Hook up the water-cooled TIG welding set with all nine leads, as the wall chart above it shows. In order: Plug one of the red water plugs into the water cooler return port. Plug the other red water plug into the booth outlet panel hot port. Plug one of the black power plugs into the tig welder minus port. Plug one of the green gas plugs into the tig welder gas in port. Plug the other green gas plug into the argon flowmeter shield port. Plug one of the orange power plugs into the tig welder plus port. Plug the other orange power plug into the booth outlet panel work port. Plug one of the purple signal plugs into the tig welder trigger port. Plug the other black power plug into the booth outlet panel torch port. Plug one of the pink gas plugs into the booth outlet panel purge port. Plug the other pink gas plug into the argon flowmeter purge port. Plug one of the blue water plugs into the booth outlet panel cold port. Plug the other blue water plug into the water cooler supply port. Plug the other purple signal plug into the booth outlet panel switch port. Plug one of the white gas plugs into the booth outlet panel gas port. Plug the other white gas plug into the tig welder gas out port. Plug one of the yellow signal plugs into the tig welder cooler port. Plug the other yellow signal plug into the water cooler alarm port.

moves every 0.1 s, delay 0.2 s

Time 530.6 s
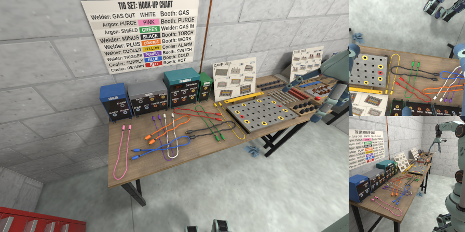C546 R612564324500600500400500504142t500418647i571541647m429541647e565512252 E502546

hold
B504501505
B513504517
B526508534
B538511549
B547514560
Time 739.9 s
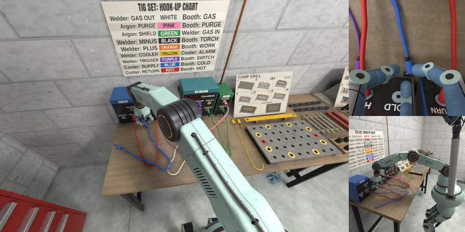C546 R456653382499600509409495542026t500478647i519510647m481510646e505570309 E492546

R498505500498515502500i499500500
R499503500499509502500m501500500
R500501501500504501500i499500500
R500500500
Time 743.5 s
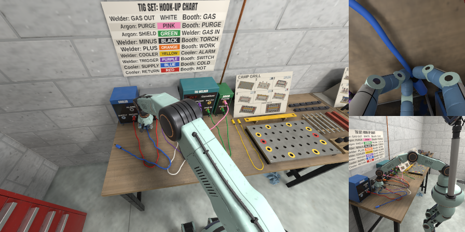C546 R457667383493599516419485556002t500497646i512510646m493504643e507569309 E492546

R500482500
R500486500t500520487i477484483m517490488
R500492500t500514492i484488490m510494494
Rt500512493i487489492m507496496
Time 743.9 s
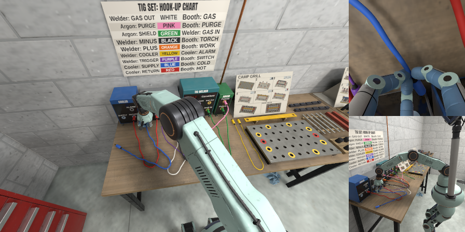C546 R457661383493598516419485556001t500497646i512510645m494504642e507565308 E492546

hold
hold
R502498493500502500500
R504496487500505500500
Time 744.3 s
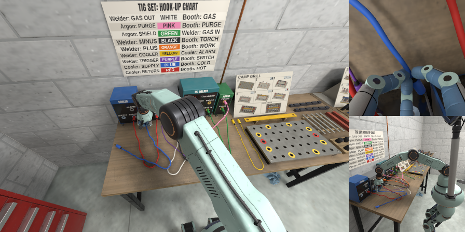C546 R457660383493598516419485556002t500497646i512510646m493504643e508565308 E492546

R505491488499510500500
R506488492499513500500
R506489496499513500500
R504491498499510499500
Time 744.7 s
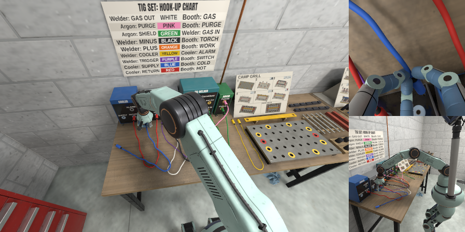C546 R459657378495599516427485566002t500497646i512510646m493504643e509559305 E492546

R502495502499506499500
R501497505
R501499504500501500500
R500500502
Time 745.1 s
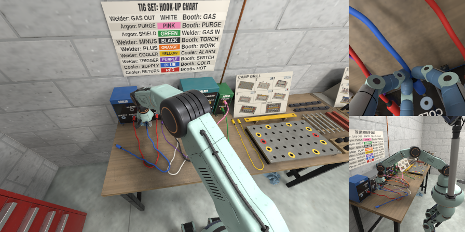C546 R460654379497599515434486574002t500496646i512510646m493504643e509558305 E492546

hold
hold
R500499502
R500497505501501500500
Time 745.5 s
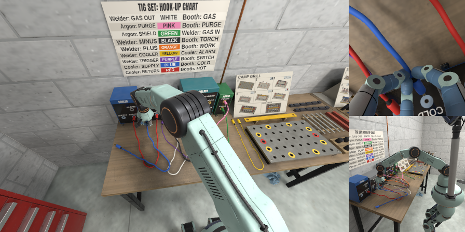C546 R460654379497599516434486574002t500497646i512510646m493504643e509559305 E492546

R500498505
R500499504
R499499504
R499499505
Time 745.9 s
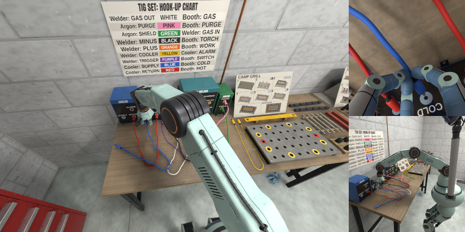C546 R460654381497599516435486574002t500497646i512510646m493504643e509559306 E492546

R499501506
R500501507
R500501506
R499499506
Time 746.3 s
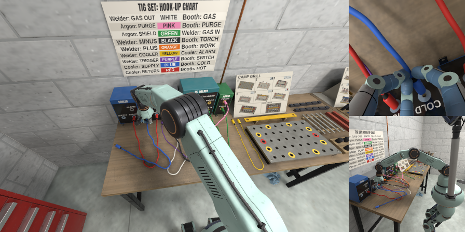C546 R460654384497599516435486574002t500496646i512510646m493504643e509562307 E492546

R499499505t500514492i484489490m509495494
Rt500517490i481487488m512493492
Rt500519488i478485485m515492490
Rt500521486i475484482m518490487
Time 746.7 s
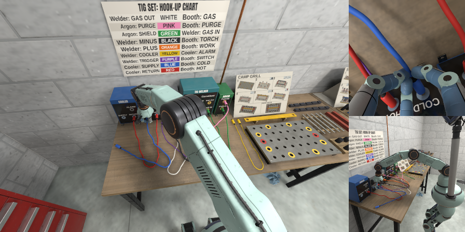C546 R460653385497599516435486574002t500496647i512509646m493504643e508564308 E492546

Rt500525482i471481477m522488483
R500501504i470481476m523488482
R499501507t500526481
R499500509
R499499510
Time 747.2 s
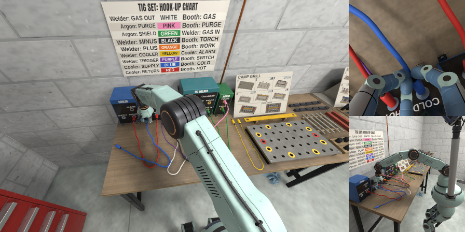C546 R460654386497599516435486574001t500496647i512509646m494503642e508565308 E492546

R499499512
R499500513
R500501511
hold
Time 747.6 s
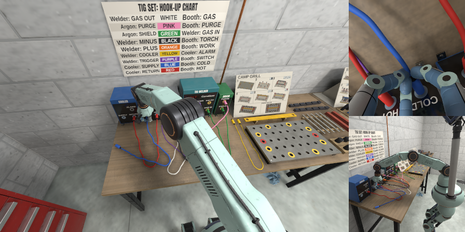C546 R459654388497599516434487574001t500496647i512508646m494502642e507569310 E492546

R500500505
R501500502
R501500499
R501500498
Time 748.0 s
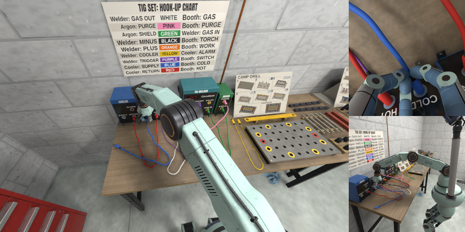C546 R459654388497599516434486574001t500495647i512507646m494501642e508568310 E492546

R501500498
hold
Rt500526482i472482477m521489483
Rt500520487i478486484m515492489
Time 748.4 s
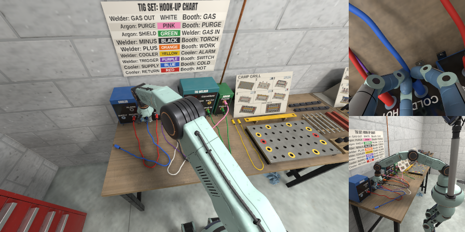C546 R459654387497599517435486574000t500496647i512508646m494502642e508566308 E492546

Rt500516491i483489489m510495494
Rt500510493i487491492m506497496
R500500501t500497498i496496497m497502501
Rt500486500i504501500m490507504
Rt500484500i506502500m489508504
Rt500484500i505503500
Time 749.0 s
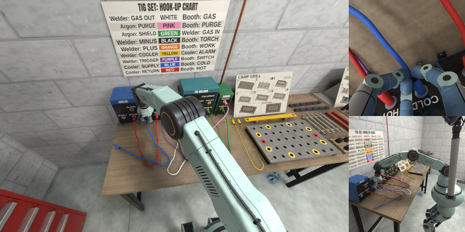C546 R459654387497599517435485574007t500492646i514508646m491504643e508566309 E492546

Rt500492500m493505502
Rt500498500
Ri500500501m497503501
R500500499t500502500m500501500
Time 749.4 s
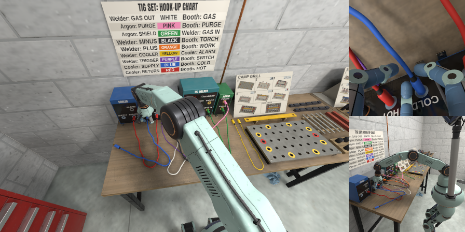C546 R459654387497599517435486574028t500477646i519511646m481510646e508566309 E492546

R501499498i499500500m501500500
R501498496m501499500
R501497495
R501493493
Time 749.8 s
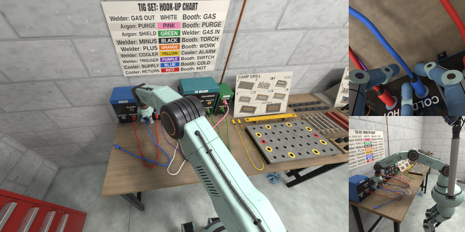C546 R460653386497599517435486574026t500479646i518510647m481511647e508565308 E492546

R500487492
R497483486499499500500
R492482480499498500500
R486486477499492499500
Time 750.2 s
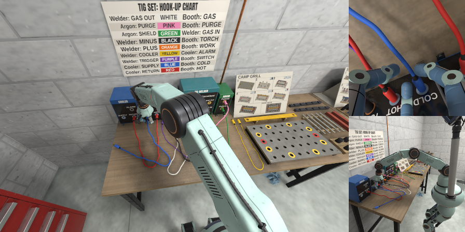C546 R460649382497599516434486574026t500479646i518510646m481511647e509559305 E492546

R482494478499486498500
R476501477499482498500
R472503476499481499500
R471504474498481499500
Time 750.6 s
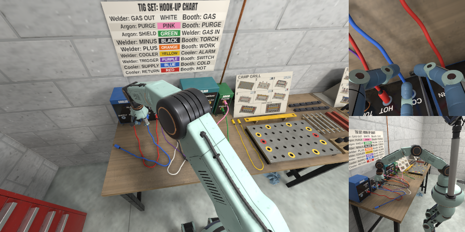C546 R452645372496599515422488561026t500479646i518510646m481511647e506554300 E492546

R471504473498481499500
R470504474498482499500
R471504475498482499500
R471504474498482499500
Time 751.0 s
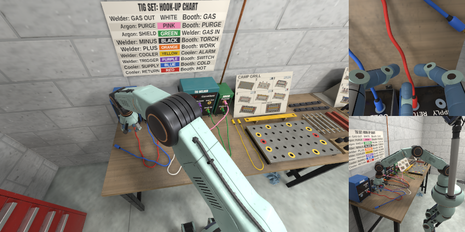C546 R437647359494599510406491534026t500479646i518511646m481511647e500556297 E492546

R471504474497481499500
R472505476497481499500
R475506479498482499500
R480509483498487500500
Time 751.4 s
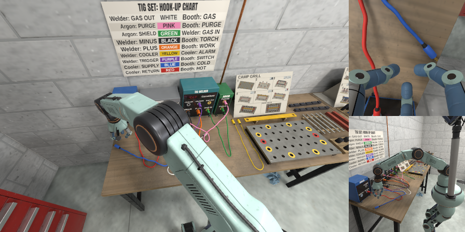C546 R426649350494600506401493510026t500479646i518511646m481511647e493560293 E492546

R485512486499492500500
R491514491499496500500
R496512497
R499508500
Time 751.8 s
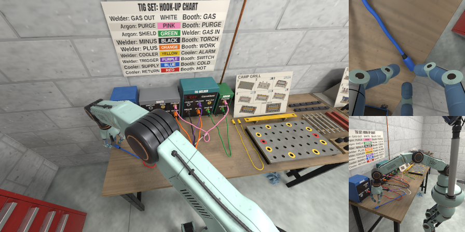C546 R420653344494600503400494496026t500479646i518511646m481511647e489565292 E492546

hold
hold
hold
R507510503
R513520505
